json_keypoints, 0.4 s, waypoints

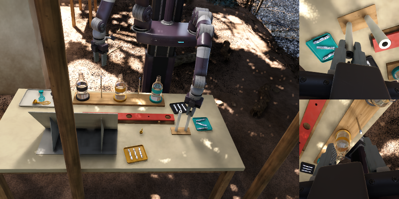R 325 -436 330, 0 1 -100, -69 -73 -1, 55. L 566 97 155, 0 0 -100, -50 -87 1, 16. Base. Camera 1590 -309 1071, -77 12 -62, 7 99 10
{"right": {"points": [324.2, -436.5, 450.4, 350.3, -408.3, 330.7, 299.0, -462.7, 330.1]}, "left": {"points": [566.5, 97.9, 275.1, 557.0, 81.7, 155.2, 575.0, 113.1, 155.0]}, "base": [0.0, 0.0, 0.000]}

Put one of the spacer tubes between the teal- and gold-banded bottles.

{"right": {"points": [324.5, -437.0, 450.5, 350.3, -408.7, 330.8, 298.5, -462.7, 330.2]}, "left": {"points": [555.3, 88.1, 345.7, 550.0, 80.1, 225.7, 559.9, 97.5, 225.8]}, "base": [-0.1, 0.3, 0.000]}
